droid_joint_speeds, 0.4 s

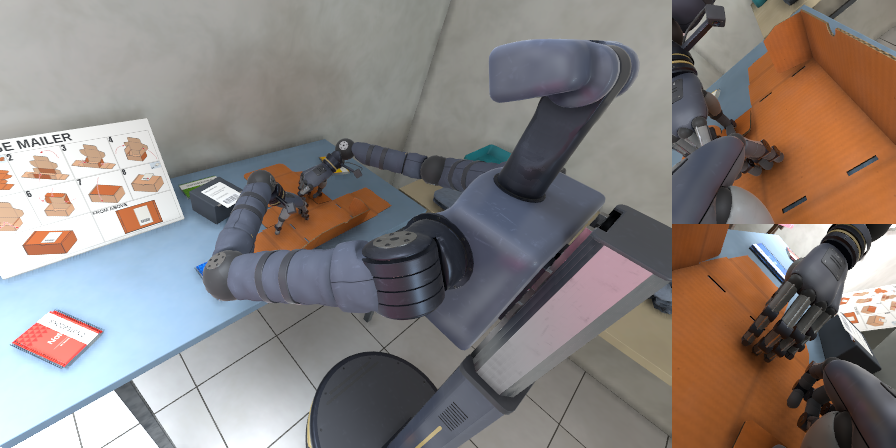R joints 61 19 -65 52 104 -62 -81, 633 -52 11, 13 18 -98, -5 98 17, 22, tips 16 21 106, 17 73 107, 6 44 74, -10 40 66, -22 39 60. L joints 55 31 -64 81 86 -62 -46, 551 70 15, 2 -2 -100, -13 99 -3, 96, tips 15 11 122, 21 -106 124, 4 -107 125, -13 -107 122, -28 -104 102. Torso joints 669. Base. Camera -71 521 703, 52 -55 -65, -62 -77 15

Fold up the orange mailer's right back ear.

[0.13, 0.16, -0.07, 0.22, 0.09, -0.05, 0.16, 0.77, 0.000, 0.000, 0.000, 0.000, 0.000, 0.000, 0.000, 0.000, 0.000, 0.000, 0.000, 0.000, 0.000, 0.000, 0.000, 0.00, 0.00, 0.00, 0.01, -0.01, 0.00, 0.01, 0.09, 0.000, 0.000, 0.000, 0.000, 0.000, 0.000, 0.002, 0.003, 0.003, 0.000, 0.000, 0.000, 0.000, 0.000, 0.000, -0.001, 0.000, 0.000, 0.000]
